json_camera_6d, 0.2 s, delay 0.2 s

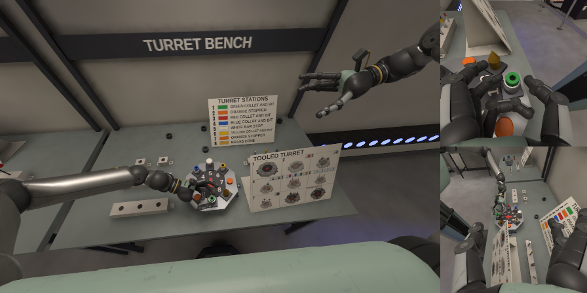R 293 -147 466, -89 34 29, -9 -78 62, 117, tips 0 -66 148, 23 102 129, 0 69 148, -23 103 129. L -42 227 638, 87 41 27, -17 76 -62, 36, tips 0 28 145, 23 -51 147, 0 -26 146, -23 22 97. Base. Head -5 50. Camera 752, 0 -64 -77
{"right": {"position": [0.293, -0.147, 0.466], "rotation": [-0.439, -0.529, -0.726, -0.090, -0.778, 0.622], "gripper": 0.117, "thumb": [0.000, -0.066, 0.148], "index": [0.023, 0.102, 0.129], "middle": [0.000, 0.069, 0.148], "ring": [-0.023, 0.103, 0.129]}, "left": {"position": [-0.042, 0.227, 0.638], "rotation": [0.463, -0.498, -0.734, -0.169, 0.763, -0.624], "gripper": 0.036, "thumb": [0.000, 0.028, 0.145], "index": [0.023, -0.051, 0.147], "middle": [0.000, -0.026, 0.146], "ring": [-0.023, 0.022, 0.097]}, "base": [0.000, 0.000, 0.000], "head": [-0.086, 0.872]}

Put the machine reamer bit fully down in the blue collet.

{"right": {"position": [0.291, -0.145, 0.470], "rotation": [-0.454, -0.519, -0.725, -0.099, -0.779, 0.619], "gripper": 0.126, "thumb": [0.000, -0.074, 0.145], "index": [0.023, 0.102, 0.130], "middle": [0.000, 0.072, 0.147], "ring": [-0.023, 0.102, 0.130]}, "left": {"position": [-0.044, 0.222, 0.633], "rotation": [0.463, -0.498, -0.733, -0.169, 0.763, -0.624], "gripper": 0.036, "thumb": [0.000, 0.028, 0.144], "index": [0.023, -0.051, 0.147], "middle": [0.000, -0.026, 0.146], "ring": [-0.023, 0.022, 0.097]}, "base": [0.000, 0.000, 0.000], "head": [-0.084, 0.872]}
